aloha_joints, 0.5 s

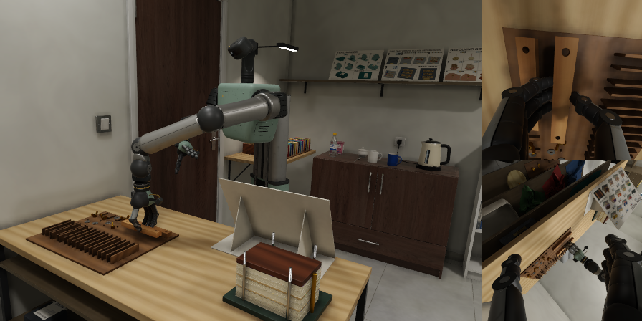R joints 113 128 -138 142 -48 13 3, 280 -223 201, 34 76 -56, -31 65 69, 126, tips 0 -76 145, 23 74 147, 0 74 147, -23 74 147. L joints 84 14 -114 59 -66 7 -16, 622 139 56, -1 1 -100, 90 43 0, 22, tips 0 20 144, 23 -19 146, 0 -20 147, -23 -20 146. Torso joints 814. Base. Camera 1018 1372 592, -55 -81 -21, -83 56 4
[1.466, 0.239, -1.988, 1.037, -1.148, 0.124, -0.284, 0.17, 0.000, 0.020, 0.144, 0.023, -0.019, 0.146, 0.000, -0.020, 0.147, -0.023, -0.020, 0.146, 1.979, 2.237, -2.407, 2.481, -0.844, 0.232, 0.047, 1.00, 0.000, -0.076, 0.145, 0.023, 0.074, 0.147, 0.000, 0.074, 0.147, -0.023, 0.074, 0.147, 0.814, 0.000, 0.000, 0.000]

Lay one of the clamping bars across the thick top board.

[1.505, 0.272, -1.997, 1.097, -1.158, 0.136, -0.240, 0.06, 0.000, -0.006, 0.132, 0.023, -0.004, 0.141, 0.000, -0.004, 0.141, -0.023, -0.006, 0.142, 1.979, 2.237, -2.412, 2.479, -0.842, 0.230, 0.044, 1.00, 0.000, -0.076, 0.145, 0.023, 0.074, 0.146, 0.000, 0.074, 0.147, -0.023, 0.074, 0.147, 0.815, 0.000, 0.000, 0.000]
